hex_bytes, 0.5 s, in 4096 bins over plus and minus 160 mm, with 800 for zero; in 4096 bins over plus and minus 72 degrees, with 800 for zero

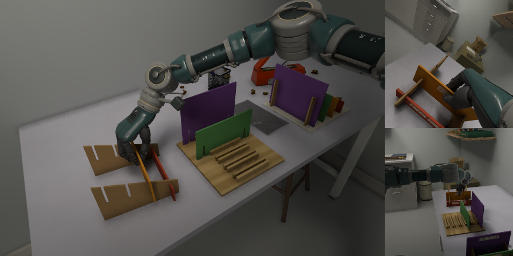R -161 454 464, 0 99 -10, -81 -6 -58, 0, tips 16 38 125, 22 54 126, 5 52 124, -13 49 122, -28 50 109. Base. Camera 544, -2 61 79, 100 4 0

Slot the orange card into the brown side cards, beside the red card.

7E77E79047E17FE7FDFE88008008008008008007F38048078057ED7F4800800800800800800
